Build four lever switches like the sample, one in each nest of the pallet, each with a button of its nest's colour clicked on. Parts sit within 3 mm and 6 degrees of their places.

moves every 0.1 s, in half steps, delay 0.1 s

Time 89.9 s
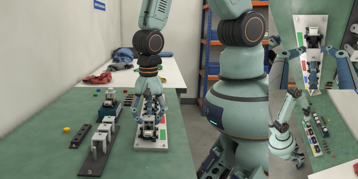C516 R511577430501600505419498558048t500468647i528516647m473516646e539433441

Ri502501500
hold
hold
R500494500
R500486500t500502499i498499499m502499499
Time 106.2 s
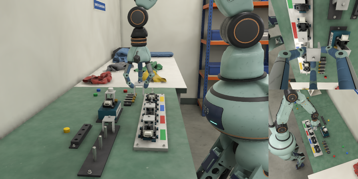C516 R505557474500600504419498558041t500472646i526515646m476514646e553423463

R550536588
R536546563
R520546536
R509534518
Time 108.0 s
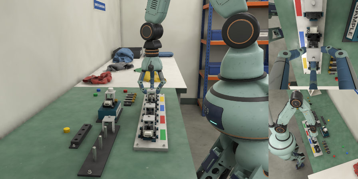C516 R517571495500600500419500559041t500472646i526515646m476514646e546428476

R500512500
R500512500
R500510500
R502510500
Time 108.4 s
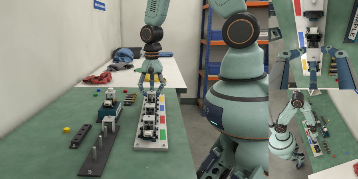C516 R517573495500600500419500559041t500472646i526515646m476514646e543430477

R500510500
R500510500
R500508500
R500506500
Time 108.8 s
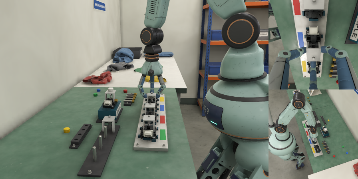C516 R518576495500600500419500559041t500472646i526515646m476514646e542431478

R500504500
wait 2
Rt500509497i487492495m511494496
Rt500504498i494496498m505497498
Rt500499500i501500500m499500500
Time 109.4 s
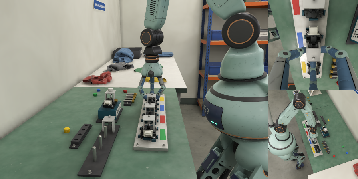C516 R518577495499600500419499559041t500472646i526515646m476514646e541432478

R500502500t500498500i502501500m498501500
Rt500496500i504502500m496502500
Rt500493500i505503500m494504500
Ri505503500
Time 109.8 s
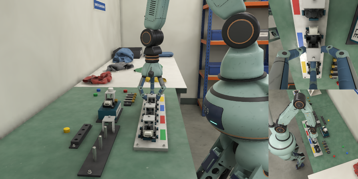C516 R518577495499600500419499559046t500469646i528516646m474515646e541432478

Ri502501500m496502500
Rt500499500
hold
hold
R500492500i499500500
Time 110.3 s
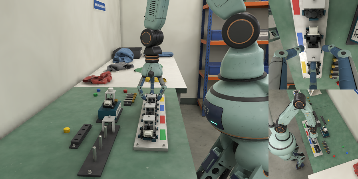C516 R518577495499600500419500559057t500463647i532518646m469518646e541432478

R500484498
R493466491t500504499i495497499m505497499
R483450479t500501500i499500500m500500501
R465448453502500500500t500504499i495497499m505497499
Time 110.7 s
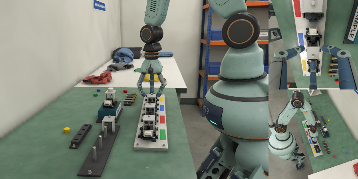C516 R516571493499600500419499559053t500465646i530517646m470517646e544429476

R448460428t500499501i501501501m499501501
R433474409502500498500
R428484402502498498500
R426492398502498498500
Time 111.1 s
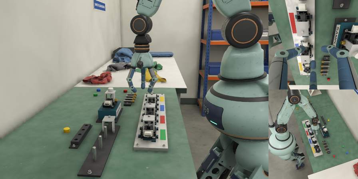C516 R505564477500600503419498559053t500465647i529517647m471517647e548426466

R427500396502500500500i501500500
R425506396502500500500
R426512398502500500500
R430520402
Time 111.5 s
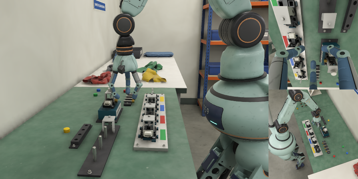C516 R489563455501600505419497558054t500465647i530518647m470517647e541430457

R436530414500500500500
R454536437
R471540458
R487528481500500502500
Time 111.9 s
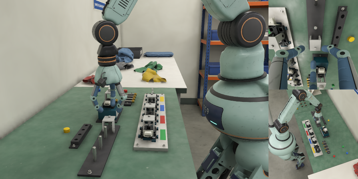C516 R477570438501600506419497558054t500465647i531518647m470517647e531439447

R495516495
hold
hold
hold
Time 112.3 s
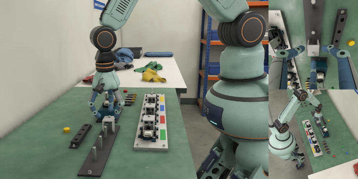C516 R476573437501600506419497558054t500465647i531518647m470517647e528442446

hold
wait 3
R500510500500498500500
R500520500
R500524500500498500500
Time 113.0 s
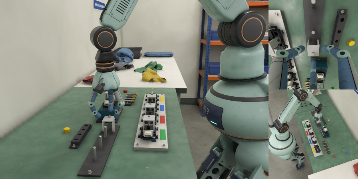C516 R476574437500600506419497558054t500465647i531518647m470517647e527443446

R502522500
R500516500
R500510500
R500506500
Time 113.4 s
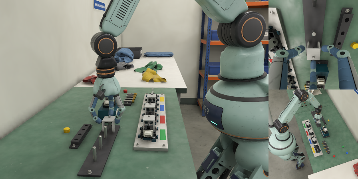C516 R476578437500600506418497557054t500465647i531518647m470517647e525445445

hold
hold
Rt500506500i495497500m505497500
hold
Rt500506500i495497500
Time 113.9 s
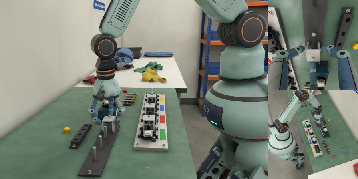C516 R476579437500600506418497557053t500466647i530517647m471517647e525446445

Rt500505500i495497500m504497500
Rt500505498i494497498m506496498
Rt500509496i489494495m511493495
Rt500512495i485491493m515491493
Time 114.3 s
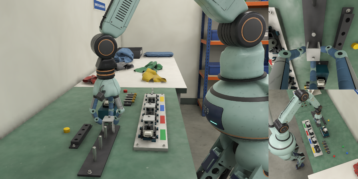C516 R476579437500600506418497557043t500471647i526515647m474515647e525446445

Rt500511496m514492494
Ri487492495
Ri489489495m507497498
Rt500511496i492486495m500501501
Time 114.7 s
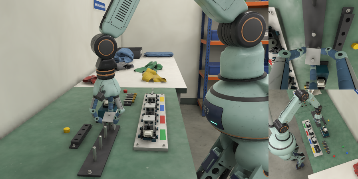C516 R476579437500600506418497557033t500472646i521517645m484509643e525446445

R500500500t500509497i494486496m498502501
R500502500494500499500t500508497i496486496m497502501
R500502502488498500500i497486496m497502501
R501502504479496502500t500507498i496487497m497502501
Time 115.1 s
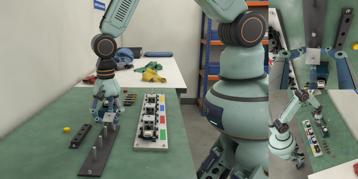C516 R476579437501600503418499557036t500471646i523516646m482511644e525446446

R501504504475496504500i495490497m502498499
R499504504475496502500t500507498i494492497m503498499
R500504502477496502500m503498499
R500502502481498503500m500501500
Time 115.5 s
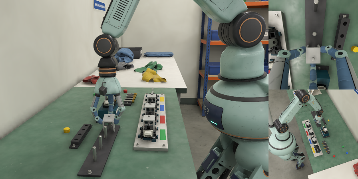C516 R476580437499599487416507554037t500471646i526514646m482510644e524445451

R500502502487498502500
hold
R498500498498500500500t500505498i496494498m500499500
Rt500502500i498498500m500499500
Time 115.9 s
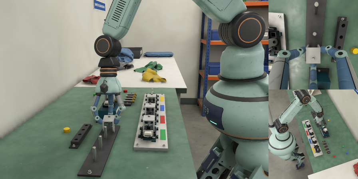C516 R476580437498598479415510552037t500471646i525514646m482511644e524446454

R500500500t500499500i501500500m499500500
Rt500497500i503501500m498502500
Rt500495500i504502500m496503500
Rt500495500i505503500m491505501
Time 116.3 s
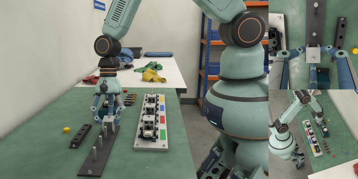C516 R476580437499598479416510553041t500468647i527516646m480512644e523446454

Rt500497500i503502500m491505502
Ri501501500
Rm496502501
hold
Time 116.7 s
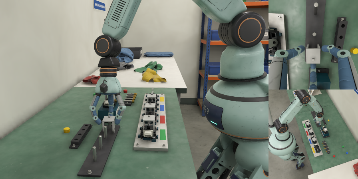C516 R476580437499598479416510553053t500465647i531518647m471517646e523446454

hold
R500498500506500499500
R500498498513500498500m499500500
R501496496518498499500
R500496498525498498500
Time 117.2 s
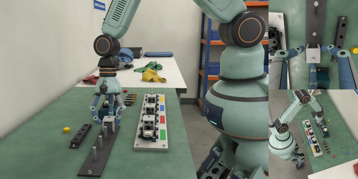C516 R476580437499599483416508553054t500465647i531518647m470517646e524445452

R500496498525500498500
R500496498523500498500
R500496498518500499500
R500498498512500500500
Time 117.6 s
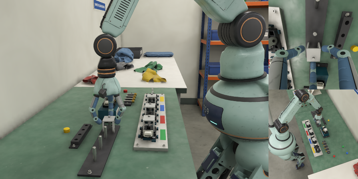C516 R476579437500600500415500553054t500465647i531518647m470517646e525445447

R500500500506500499500
R500500500
hold
hold
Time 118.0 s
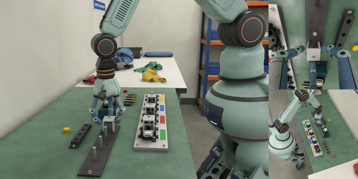C516 R476579437501600506415497553054t500465647i531518647m470517646e525446445

Rt500505500i496498500m504498500
hold
Rt500505500i496498500
Rt500505500i496498500m504498500
Rt500505500i496497500
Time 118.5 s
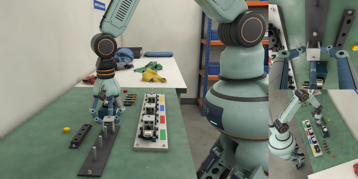C516 R476579437501600506415497553046t500470647i527516647m473515646e525446445

Rt500502499i498499499m502499499
Rt500505498i493495497m507496498
Rt500509496i487492495m512493495
Rt500511496i486491494m513492495
Rm512493495
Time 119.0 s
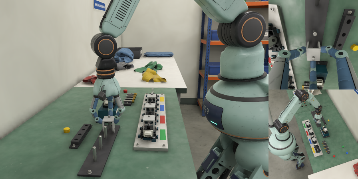C516 R476579437501600506415497553042t500471646i526515646m475514646e525446445

Ri487492495
Rm511494496
hold
R500496500
R500490500
R502472502
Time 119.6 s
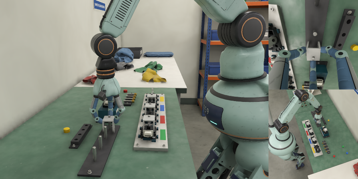C516 R476578437501600506415497553041t500472646i525515646m476514646e525445445

R503444507
R509420520
R519408540
R531416564500502500500
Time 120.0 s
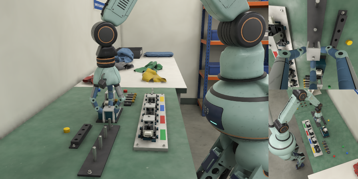C516 R477567439500600506415497553041t500472646i525515646m476514646e532438448

R544436587
R551462602
R554484609500502498500
R555494613
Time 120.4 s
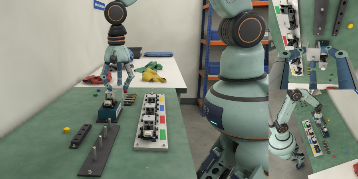C516 R486553456500600506416497554041t500472646i525515646m476514646e545427456

R556500611500502500500i488491495
R556500611500502500500
R556500611
R555502613500502498500
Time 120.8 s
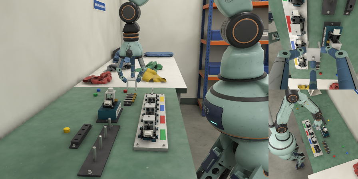C516 R498553481500600505417498555041t500472646i525515646m476514646e552423465

R557502615
R557506614502502500500
R554514611502502500500
R551528604
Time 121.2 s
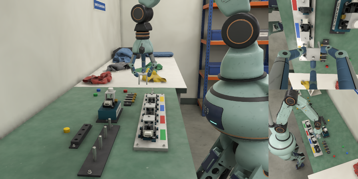C516 R510553505500600504417498556041t500472646i525515646m476514646e555422473

R545548591500502498500
R533560569
R519560542
R509546518
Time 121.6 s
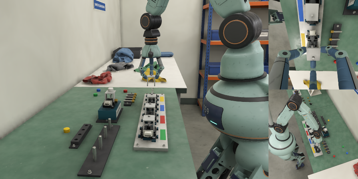C516 R519562524501600503418499557041t500472646i525515646m476514646e551427485

R503528507
R500512502
R500504500
hold
